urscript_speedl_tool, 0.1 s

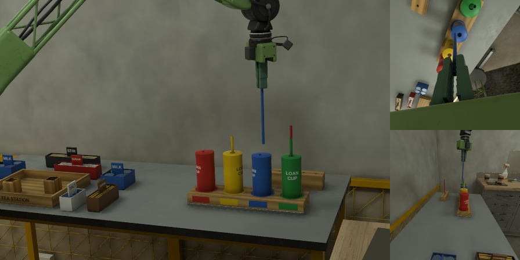R 181 320 1741, 0 100 0, 32 0 -95, 7. Base. Camera 675, -1 24 97, 100 5 0

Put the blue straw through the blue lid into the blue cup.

speedl(in_tool([-0.037, 0.032, 0.056, 0.05, 0.05, -0.07]), a=5)
rq_move(235)
set_base([0.000, 0.000, 0.00])
